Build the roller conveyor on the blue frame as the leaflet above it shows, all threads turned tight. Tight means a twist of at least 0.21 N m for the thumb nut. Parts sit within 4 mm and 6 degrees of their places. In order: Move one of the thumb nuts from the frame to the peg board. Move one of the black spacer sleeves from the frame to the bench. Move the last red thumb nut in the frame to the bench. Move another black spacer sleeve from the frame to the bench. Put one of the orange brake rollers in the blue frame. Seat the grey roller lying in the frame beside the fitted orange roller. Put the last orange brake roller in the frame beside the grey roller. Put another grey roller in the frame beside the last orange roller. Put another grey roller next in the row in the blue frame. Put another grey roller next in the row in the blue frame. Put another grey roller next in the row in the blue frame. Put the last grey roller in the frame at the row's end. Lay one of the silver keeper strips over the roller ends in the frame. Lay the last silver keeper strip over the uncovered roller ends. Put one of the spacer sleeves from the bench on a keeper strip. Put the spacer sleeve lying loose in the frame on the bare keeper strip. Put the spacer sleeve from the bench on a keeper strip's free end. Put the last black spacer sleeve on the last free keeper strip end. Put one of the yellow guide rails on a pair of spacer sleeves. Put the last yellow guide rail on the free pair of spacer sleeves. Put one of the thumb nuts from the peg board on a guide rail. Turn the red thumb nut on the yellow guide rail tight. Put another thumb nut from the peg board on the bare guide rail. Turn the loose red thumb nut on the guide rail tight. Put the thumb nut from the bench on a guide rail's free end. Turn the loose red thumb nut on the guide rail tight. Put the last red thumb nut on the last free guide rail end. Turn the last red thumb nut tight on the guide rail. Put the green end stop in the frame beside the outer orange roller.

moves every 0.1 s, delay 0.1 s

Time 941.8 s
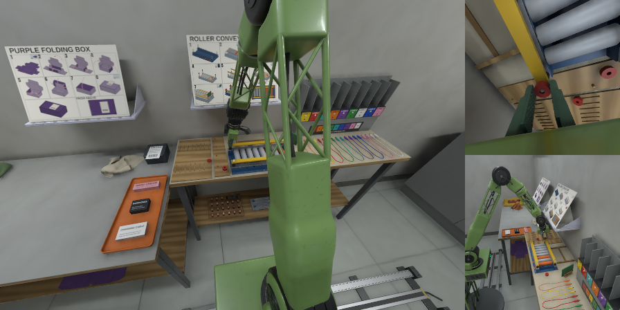C542 R498642424486597519484516403026e522490343

R500500500495540507500
R500500499494539508500
R500500499494539508500
R500500500494539508500
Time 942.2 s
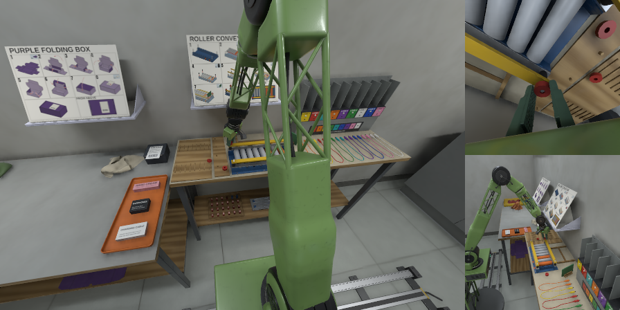C542 R498642424486597519431504428026e522489342

R500501499494539507500
R500501499494539508500
R499500499493540509500
R499500499493540509500
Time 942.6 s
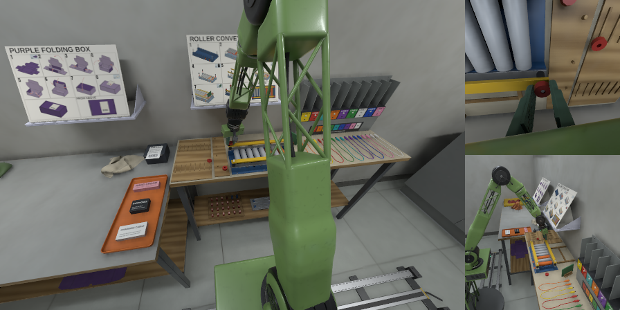C542 R498642424487597520403492478026e522490342

R499500500494539508500
R500500500494539508500
R499500500494540509500
R499500500495540509500
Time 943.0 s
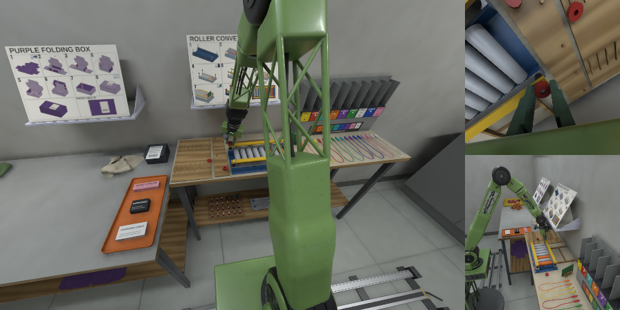C542 R498642424488598518409482537026e522490343

R500500500495539509500
R500500500495539508500
R500500500495540508500
R500500500495540508500
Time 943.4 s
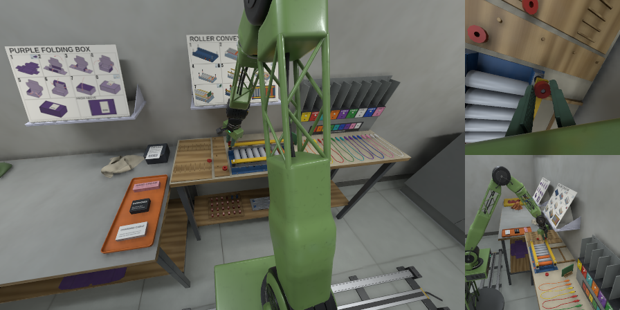C542 R498642424487597519448477583027e522490342

R500500500494539508500
R500500500494539508500
R500500500494539508500
R500500500494539507500
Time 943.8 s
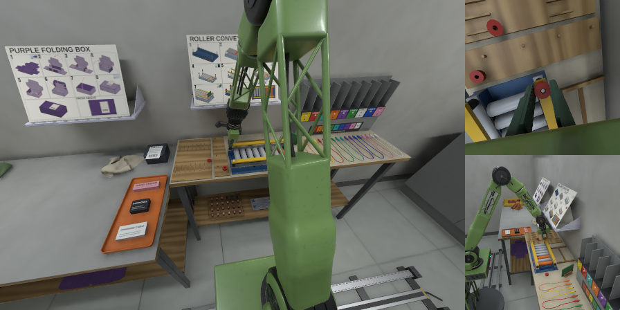C542 R498642424486597519506482598026e522490343

R500500500494539507500
R500500500495540507500
R500500500495540508500
R500500499494539508500
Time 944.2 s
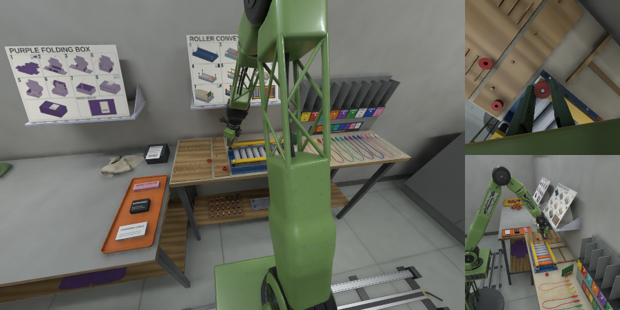C542 R498643424487597519562493578026e522490343

R500500499494539507500
R500501499494539507500
R500500499494537508500
R499501499496523506500
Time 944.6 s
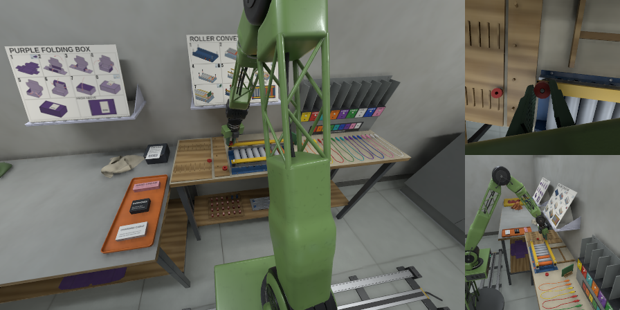C542 R498642424487597520595506531026e522490342

R499500499498508502500
hold
hold
R500500499502483498510
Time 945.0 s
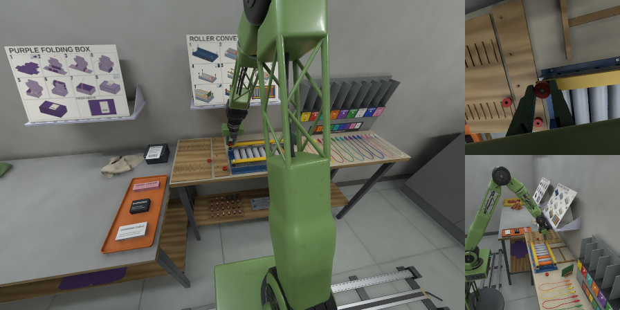C542 R498643424488597519598509517026e521490342

R500500499504467495508
R500500500505461493500
R499500501505460493500
R499500500506460493500
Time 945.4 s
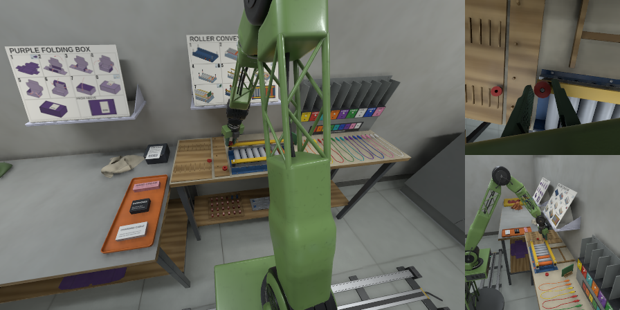C542 R498643424487597519580499560034e522490343

R500500500506461493500
R500500500506461492500
R500500500506460492500
R500500500505460493500
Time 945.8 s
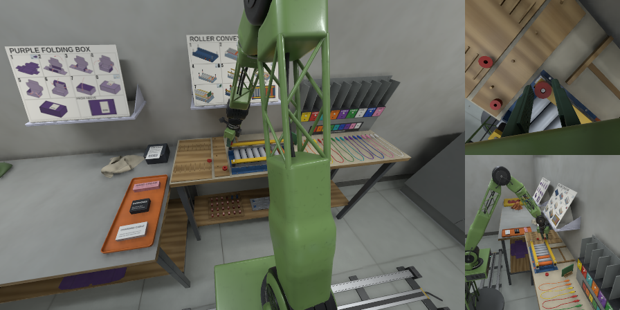C542 R498643424487597519532486594034e522490342

R501500500505461493500
R500500500506461493500
R500500500506461493500
R500500500506461492500
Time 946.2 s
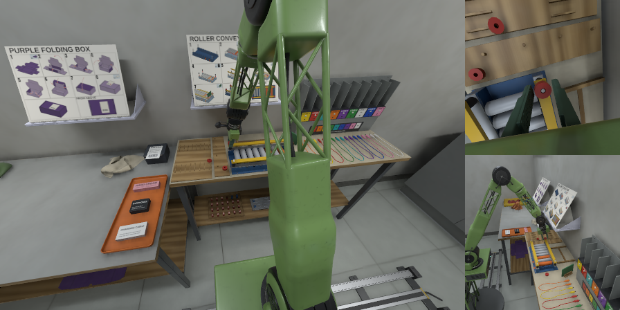C542 R498642424486597519473478594034e522490343

R500500500506461492500
R500500500506461493500
R500501501505461493500
R500500500505461492500
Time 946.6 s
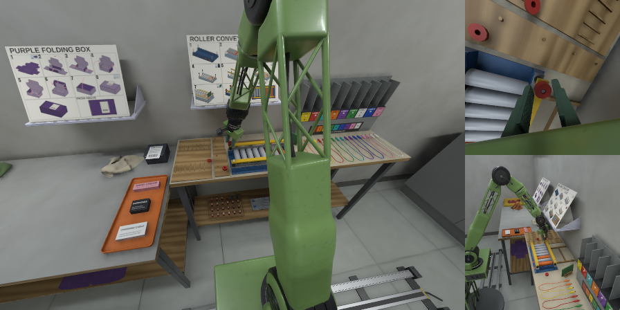C542 R498642424486597519424477561034e522490343

R500501500506460492500
R500500500506460493500
R500500501506461493500
R500501501506461493500
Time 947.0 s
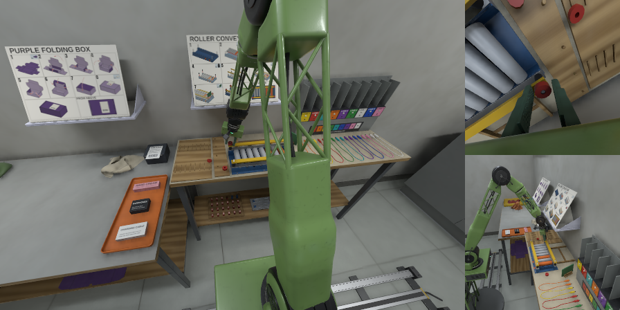C542 R498642424486597519401485505034e522490342

R500501500506461493500
R500500500505461492500
R499500500505461492500
R499500500506460493500
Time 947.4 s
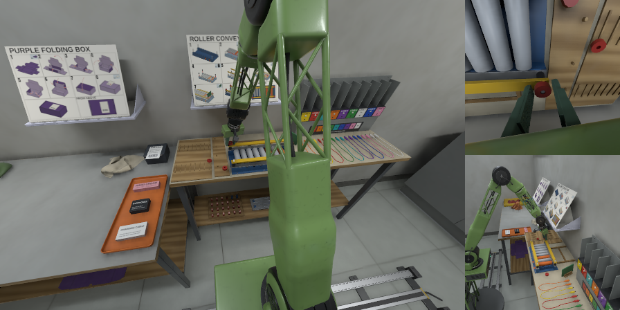C542 R498643424487597519414498449034e522490343

R500500500506460493500
R501500500506461493500
R500500500506461492500
R500500500506461492500
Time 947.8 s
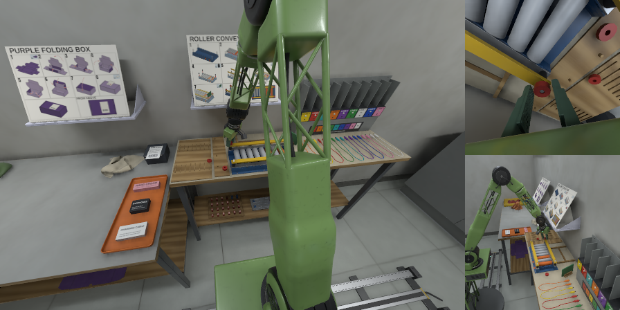C542 R498643424486597519458512410034e522490343

R500500500505461493500
R500500500505461493500
R500500500506461493500
R500500500506461492500
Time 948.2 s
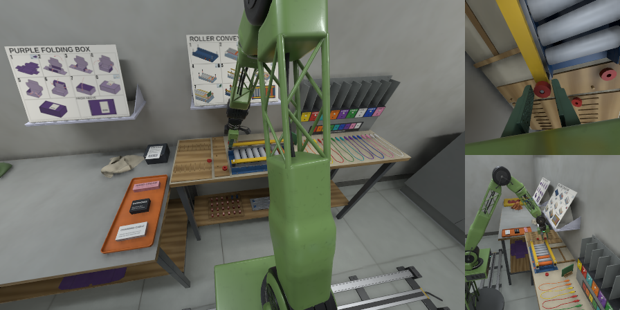C542 R498643424486597519517521404034e522490343

R501500500506461492500
R500500500506460493500
R500500500506461493500
R500500500505461493500
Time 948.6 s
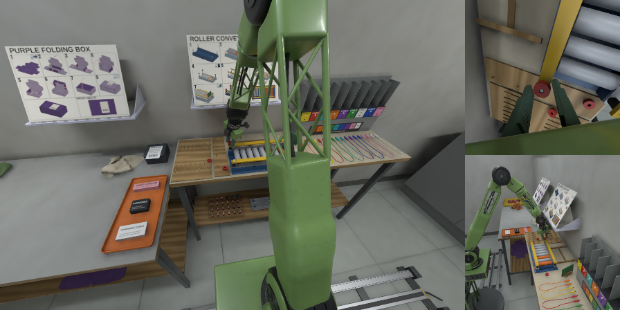C542 R498643424486597519570523432034e522490342

R499500500506461492500
R500501501506463493500
R500501500503477496500
R501501500501492499500
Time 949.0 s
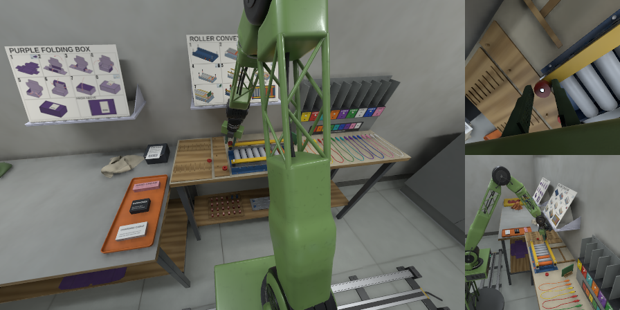C542 R498643424486597519596517480033e522490343

hold
hold
R500500501497517503489
R500500501495533506500
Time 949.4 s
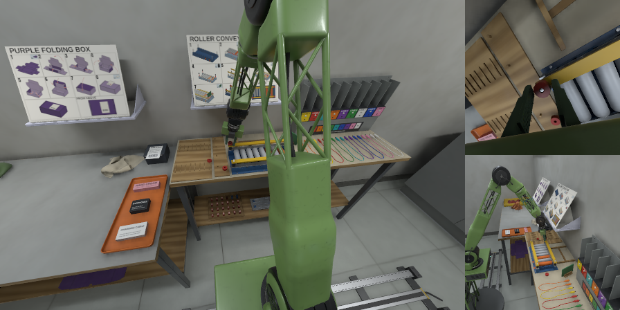C542 R498642424486597519596517480034e522490343

R499501500494539507500
R499500499494540507500
R500500500495540508500
R500500500495539508500
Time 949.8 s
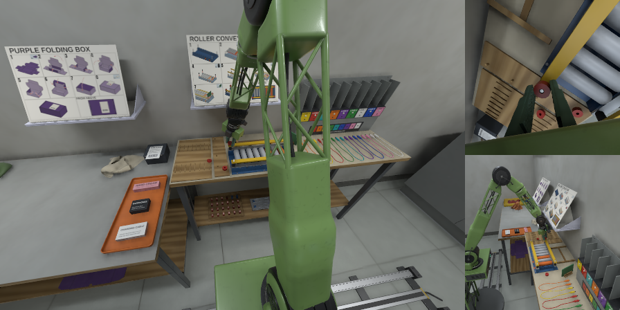C542 R498643424487597518567522429028e522490343

R500500500494539508490
R500500500494539508500
R500500500495540508500
R500500500495540507500
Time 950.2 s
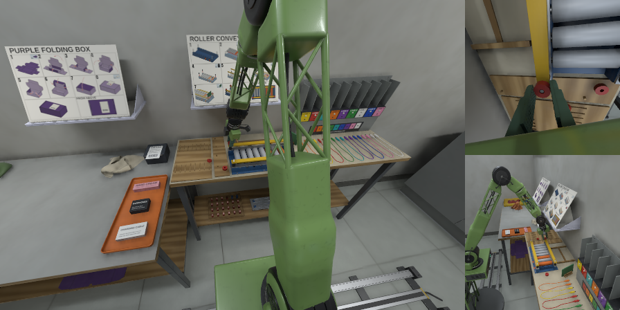C542 R498643424486597519513520403026e522490343

R500500500494539507504
R500500500494539508500
R500500500494539508500
R500500499494539508500
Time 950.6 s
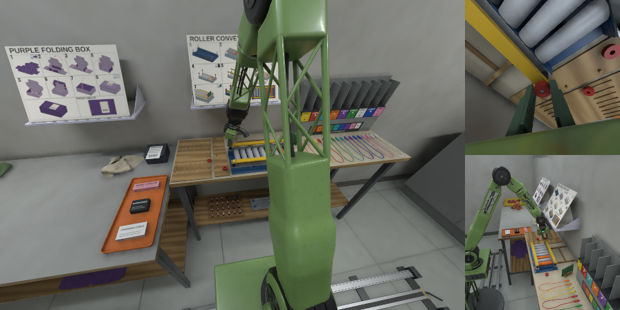C542 R498643424486597519455511412026e522490343

R500500499494539507500
R500500499494539507500
R500500499494539507504
R500500499494540508500
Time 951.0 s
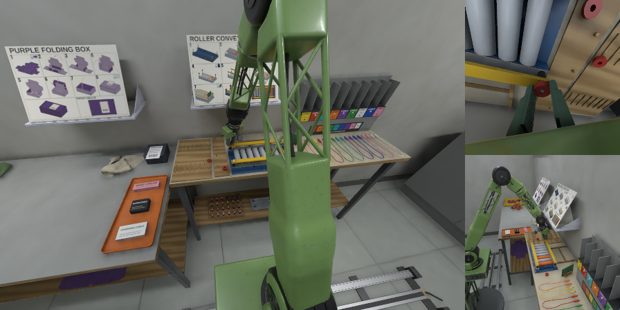C542 R498643424487597519413498451026e521490343

R499500499494540509500
R499500499494539509500
R499500499493539509500
R499500499494539509500
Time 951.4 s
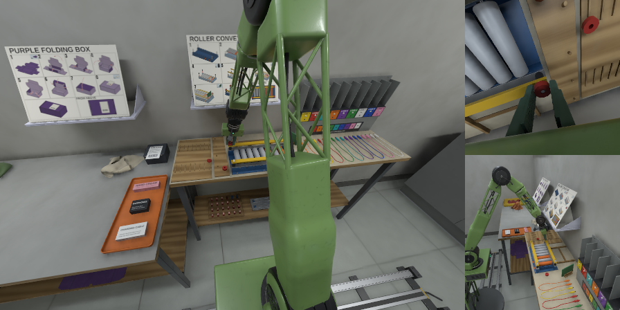C542 R498643424488597519403484517026e521490343

R499500500494539509504
R499500500494539509500
R499500500495540508500
R499500500495540508500
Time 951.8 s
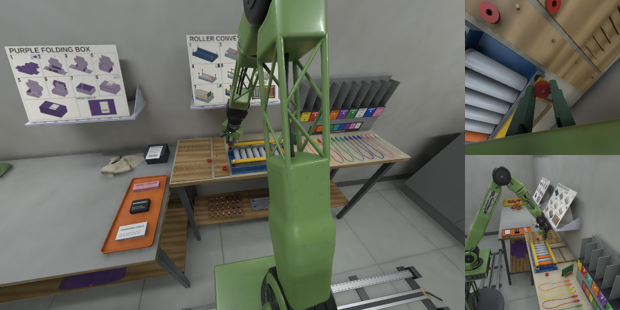C542 R498643424487597518426478563027e521490343

R499500500495539508500
R499500500495539508500
R499500500495539508500
R499500500494539508500
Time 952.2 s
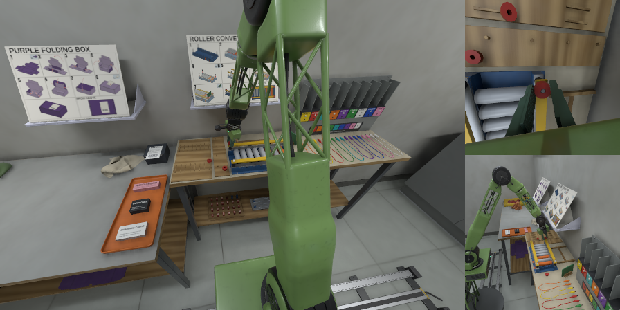C542 R498643424487597519484479597027e521490343

R500500500494539508500
R500500500495539508500
R500500500495539508500
R500500500494539507500
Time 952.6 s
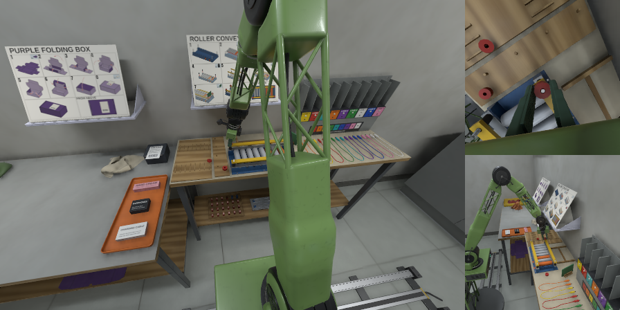C542 R498643424486597519536487592026e522490343

R500500500494539507500
R499501500494539508500
R499501500494540508500
R500501500494539507500
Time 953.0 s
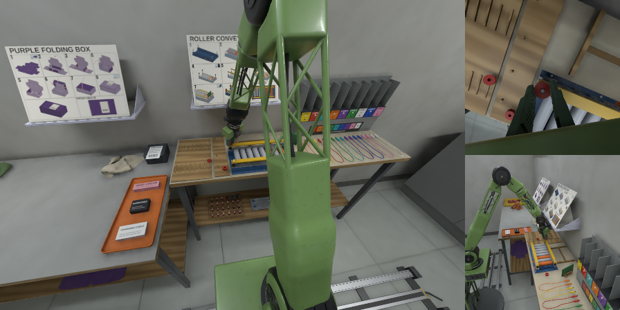C542 R498643424486597519582500557026e522490343

R499501499494536507500
R499500499496523506500
hold
hold
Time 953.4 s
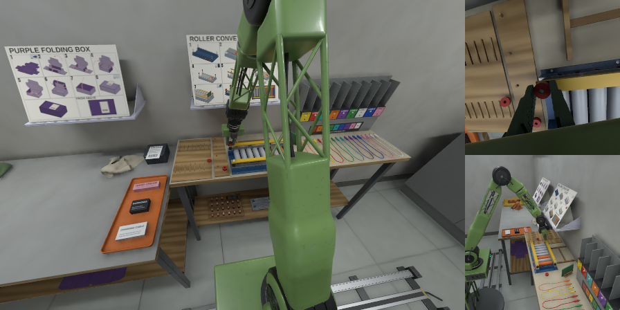C542 R498643424487597519598509518026e521490343

R499500500502484498510
R499500500504467495508
R500500500505461493500
R500501500506460493500
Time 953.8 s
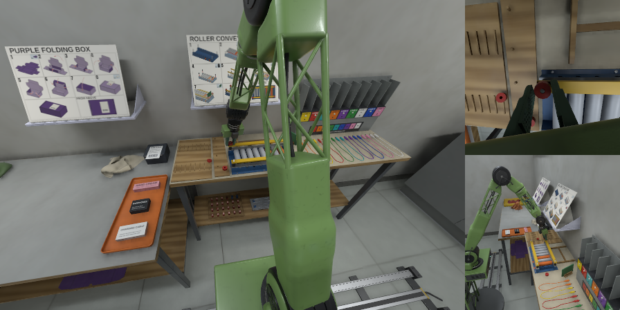C542 R498643424487597519588503547034e522490343

R500500500506460493500
R500499500506461493500
R500500500506461493500
R500500500505461492500
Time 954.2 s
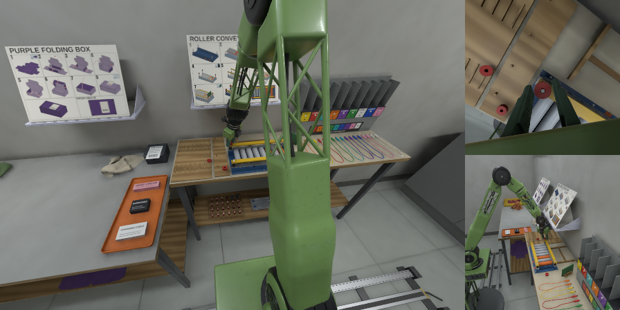C542 R498643424486597519547489588034e522490343

R500500500505461492500
R500500500506461493500
R500500500506461493500
R500500500506461493500
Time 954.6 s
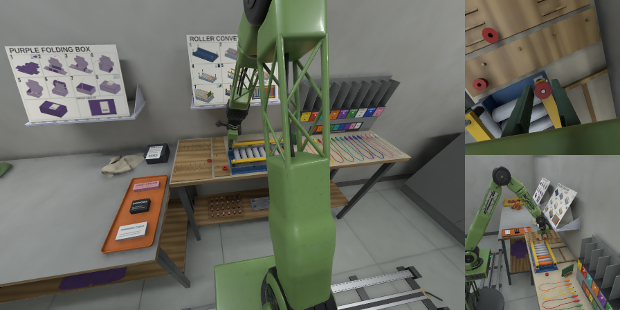C542 R498643424486597519489479597034e522490343

R500500500505460492500
R500500500505461492500
R499500501506461493500
R500500503506461493500
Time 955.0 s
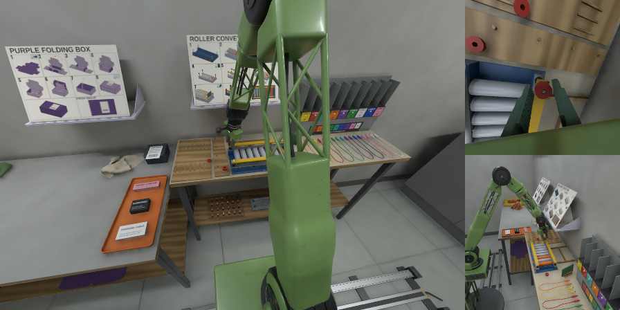C542 R498643423487597518435478573035e522490343

R501500505507460493500
R501499508508460493500
R501499511509460493500
R501498514510459493500
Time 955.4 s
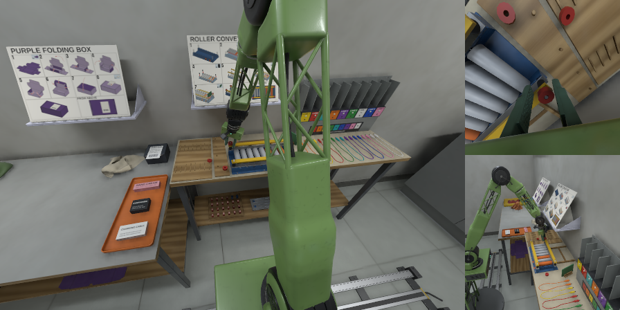C542 R498643421486598515404483524036e522490343

R500498517511458493500
R500502502500502500500
R499501504499512502500
R499501503
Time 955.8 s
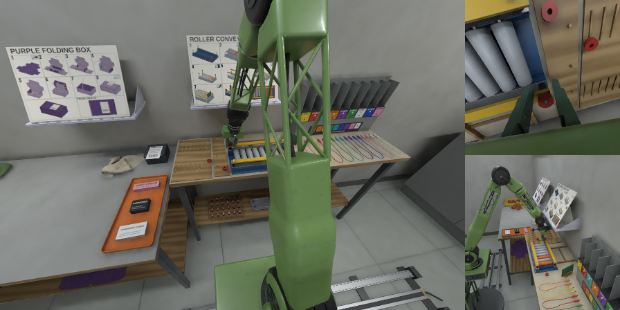C542 R498644418486598511401486499034e522490343

hold
hold
hold
R500501501
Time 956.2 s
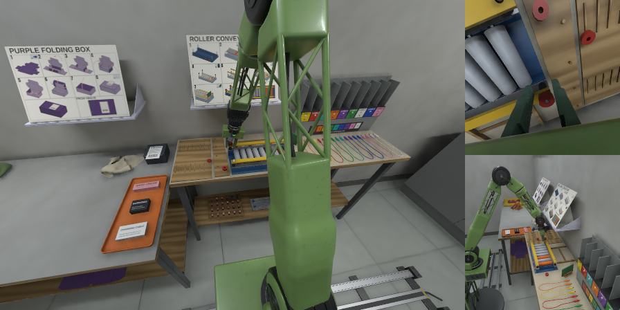C542 R498644419486598513401486498034e522490343

R500500500
R500500500501500500506
R500496500501498499500
R500493501501496498500
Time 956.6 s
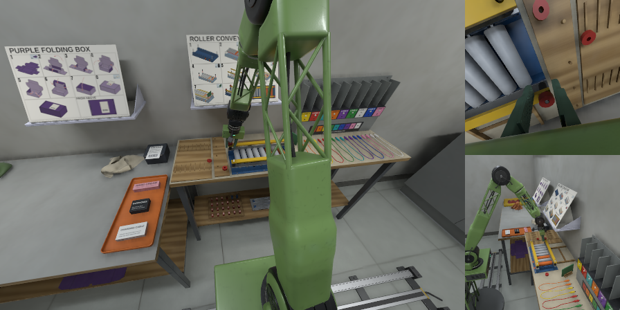C542 R499644418486598514401487497040e522489342

R500493504501492496500
R500498507502488494500
R499500508503487493500
R499500508503487493500
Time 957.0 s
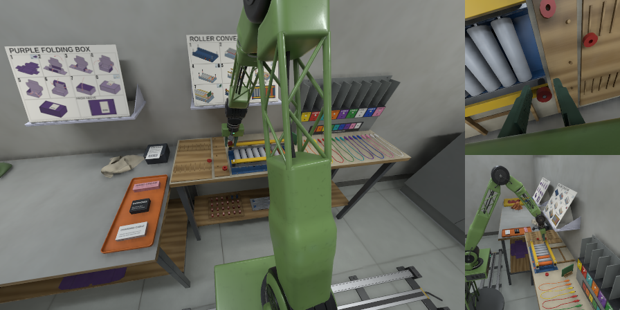C542 R499642420491599514402494483040e520489341

R499500506502489494500
R500501505501491495500
R500501504501494497500
R500503503501496498500
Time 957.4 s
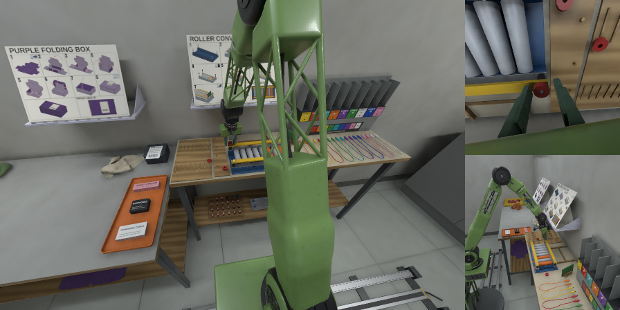C542 R498642423497599516405502468040e518490343

hold
hold
hold
R501500500500483497494
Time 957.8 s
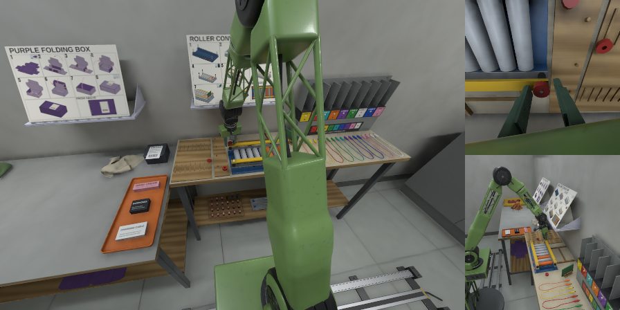C542 R498643424498599516406504466040e518490343

R501500500501467494500
R500499500501461494500
R500499500501460494500
R501500500501460493500
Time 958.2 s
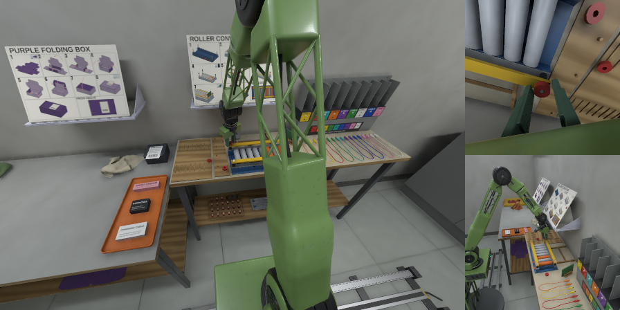C542 R499642424498599516438511422034e518490343

R500500500501460493500
R500500500501460494500
R500500500501460494500
R500500500501460493500
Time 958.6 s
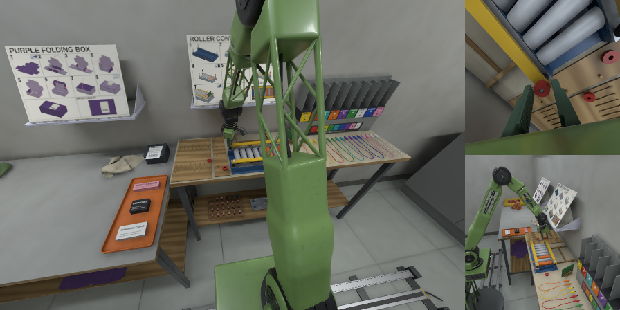C542 R499643424498599516487516402034e518490343

R500500500501460493500
R500500500501460494500
R500500500501460494500
R500500500501460493500
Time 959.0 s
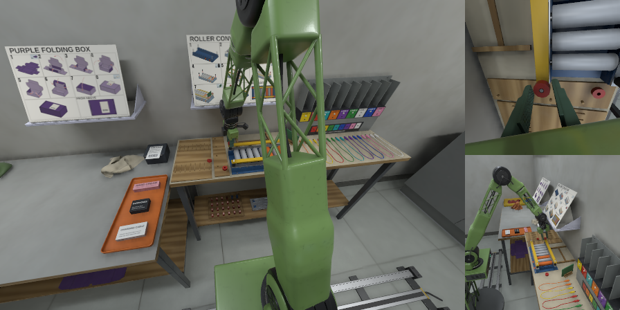C542 R499642424498599516546515412034e518490343

R500500500501460493500
R500500500501460493500
R500500500501460494500
R500500500501460494500
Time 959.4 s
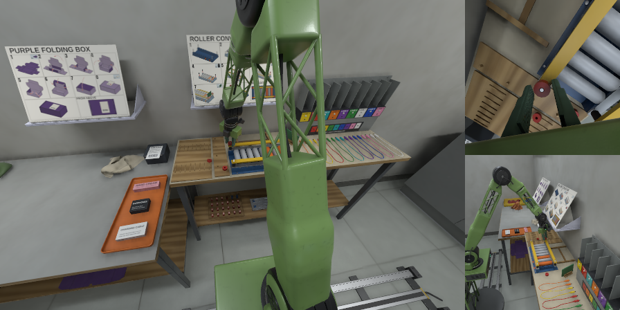C542 R499642424499599516589509455034e518490343

R500500500501460493500
R500500500501463494500
R500500500500478497500
R500500500500493499500
